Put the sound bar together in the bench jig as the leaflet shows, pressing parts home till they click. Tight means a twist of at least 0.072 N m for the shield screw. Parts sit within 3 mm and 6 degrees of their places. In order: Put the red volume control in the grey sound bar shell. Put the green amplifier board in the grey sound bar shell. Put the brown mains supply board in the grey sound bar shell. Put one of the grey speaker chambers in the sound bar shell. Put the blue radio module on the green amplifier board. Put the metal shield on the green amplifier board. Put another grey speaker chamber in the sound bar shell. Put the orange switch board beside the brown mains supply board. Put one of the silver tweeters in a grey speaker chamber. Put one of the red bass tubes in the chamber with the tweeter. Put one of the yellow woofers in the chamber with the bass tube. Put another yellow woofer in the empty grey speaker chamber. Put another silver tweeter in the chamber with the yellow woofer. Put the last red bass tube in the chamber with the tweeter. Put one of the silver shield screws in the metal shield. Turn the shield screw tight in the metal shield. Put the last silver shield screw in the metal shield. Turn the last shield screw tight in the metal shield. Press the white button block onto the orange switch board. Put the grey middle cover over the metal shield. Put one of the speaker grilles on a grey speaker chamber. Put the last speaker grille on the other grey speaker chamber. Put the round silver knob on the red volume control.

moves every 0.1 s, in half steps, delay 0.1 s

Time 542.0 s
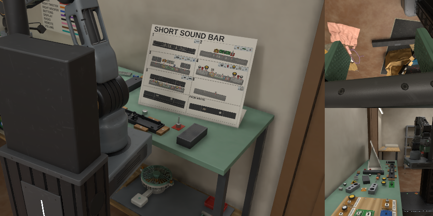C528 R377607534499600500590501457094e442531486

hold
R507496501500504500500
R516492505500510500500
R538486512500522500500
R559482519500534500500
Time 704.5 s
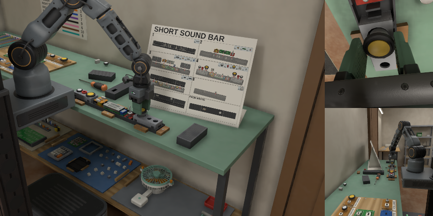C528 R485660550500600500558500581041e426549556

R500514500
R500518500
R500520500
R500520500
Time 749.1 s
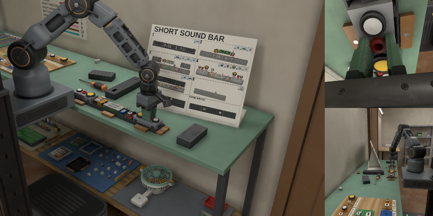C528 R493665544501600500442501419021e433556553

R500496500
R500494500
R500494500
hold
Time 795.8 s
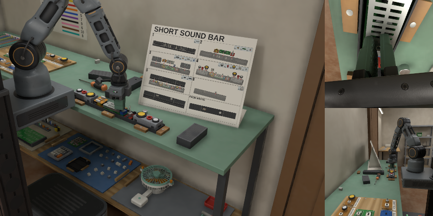C528 R461666566500600500523500597009e419542564

R500500500500504500500
R500500500500524500500
R500500500500550500500
R500500500500582500500
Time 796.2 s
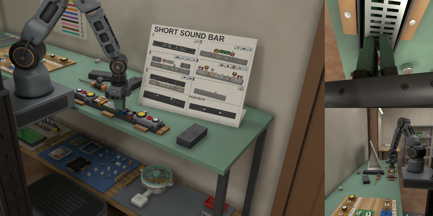C528 R461666566500600500535500594008e419542564

R500500500500606500500
R500500500500616500500
R500500500500620500500
R500500500500620500500
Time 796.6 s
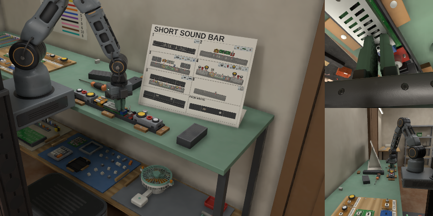C528 R461666566500600501585499552008e419542564

R500500500500618500500
R500500500500618500500
R500500500500620500500
R500500500500620500500
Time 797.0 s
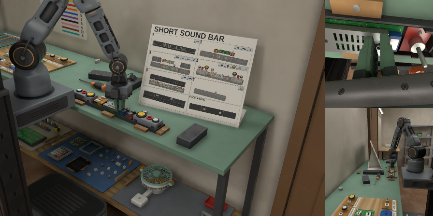C528 R461666566501600500595500468008e419542564

R500500500500620500500
R500500500500620500500
R500500500500618500500
R500500500500618500500
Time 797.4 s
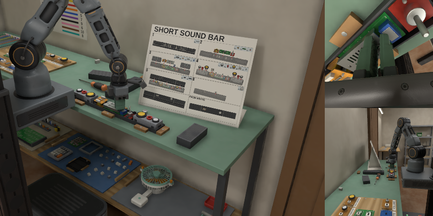C528 R461666566501600500524500403008e419542564

R500500500500620500500
R500500500500620500500
R500500500500620500500
R500500500500620500500
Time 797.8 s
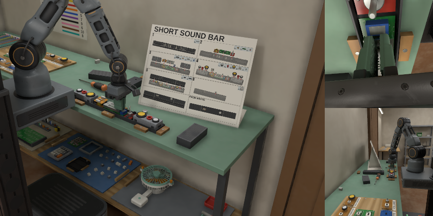C528 R461666566500600500441500419008e419542564

R500500500500618500500
R500500500500618500500
R500500500500620500500
R500500500500620500500
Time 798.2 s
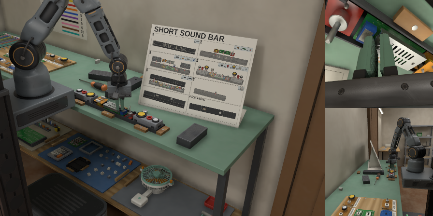C528 R461666566501600500401501483008e419542564

R500500500500618500500
R500500500500618500500
R500500500500616500500
R500500500500594500500
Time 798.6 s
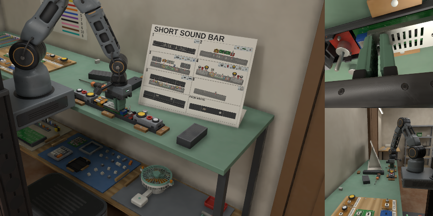C528 R461666566501600500425500566008e419542564

R500500500500568500504
R500500500500536500500
R500500500500512500500
R500500500500502500500
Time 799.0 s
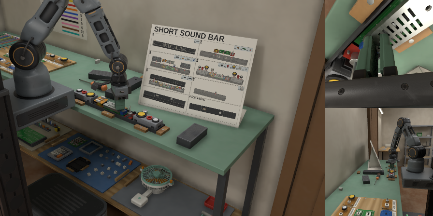C528 R461666566500600500468500595009e419542564

hold
hold
R500500500500478500500
R500500500500454500500
R500500500500426500500
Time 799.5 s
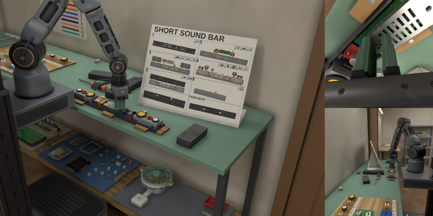C528 R461666566500600500463500593012e419542564

R500500500500404500500
R500500500500394500500
R500500500500390500500
R500500500500390500500
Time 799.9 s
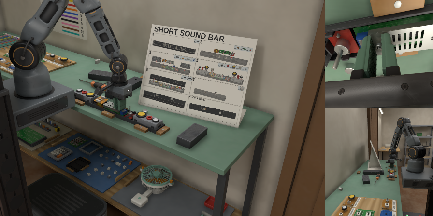C528 R461666566501600500420500560012e419542564

R500500500500394500500
R500500500500414500500
R500500500500440500500
R500500500500470500500
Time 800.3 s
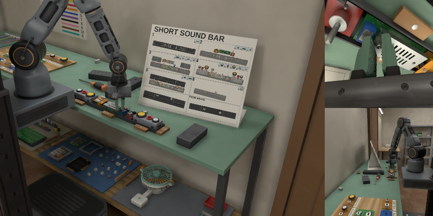C528 R461666566501600500402501479012e419542564

R500500500500490500500
hold
R500500500500500500497
hold
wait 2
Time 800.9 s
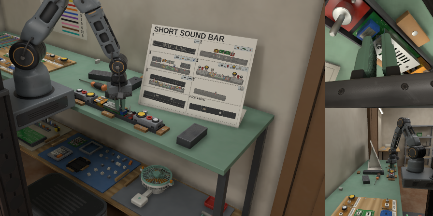C528 R461666566501600500406501466012e419542564

hold
R500500500500500500497
hold
hold
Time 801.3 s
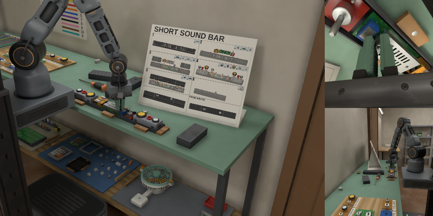C528 R461666566501600500406501466008e419542564

R500500500500504500500
R500500500500522500500
R500500500500544500500
R500500500500572500500
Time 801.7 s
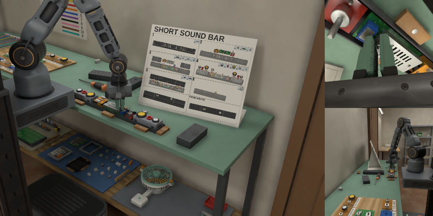C528 R461666566501600500404501472008e419542564

R500500500500596500500
R500500500500608500500
R500500500500610500500
R500500500500610500500
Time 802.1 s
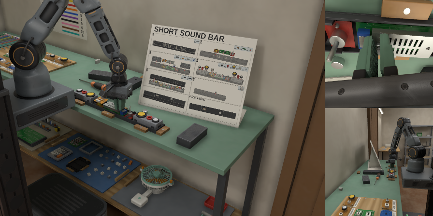C528 R461666566501600500407500536008e419542564

R500500500500606500500
R500500500500586500500
R500500500500560500504
R500500500500532500500
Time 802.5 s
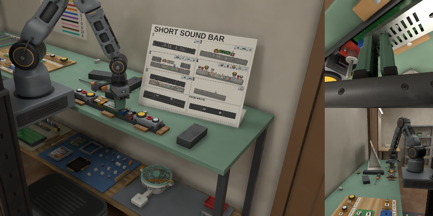C528 R461666566500600500455500589008e419542564

R500500500500512500500
hold
hold
hold
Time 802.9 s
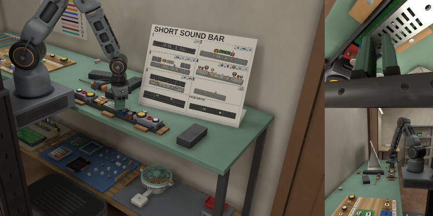C528 R461666566500600500468500595012e419542564

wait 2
R500496500
R500492500
R503488500
R505484503500500500510
R508480504
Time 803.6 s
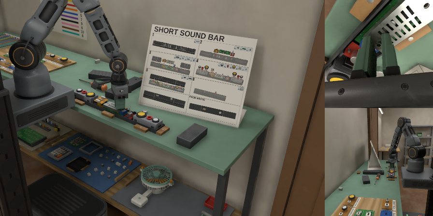C528 R461665566500600500468500595012e418542564

R507480502
R508484501
R507492502
R504496502
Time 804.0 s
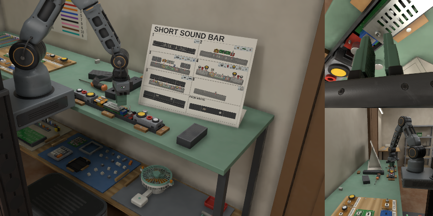C528 R463661567500600500468500595021e416540564

hold
hold
hold
R496498511500494500500
R493494523500486500497
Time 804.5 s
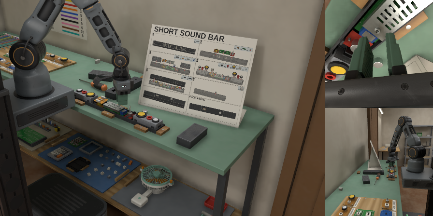C528 R463660567500600500468500595022e415540564

R488490546500474500500
R484488564500464500500
R483486585500452500500
R486484598500444500500
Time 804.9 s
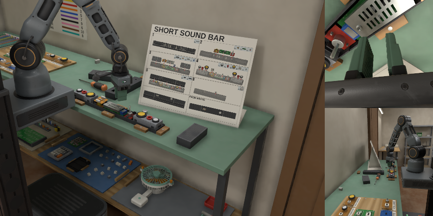C528 R461659574501600500455500589022e413539569

R494484605502442499500
R502488606503440500500
R512490605503438500500
R519492605503440500500
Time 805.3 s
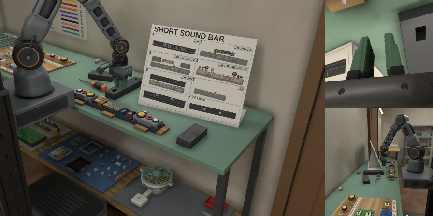C528 R459655598501600500420501560019e410539577

R525496605503440500500
R531500603503440500500
R535504602500440500500
R540506601500442500500
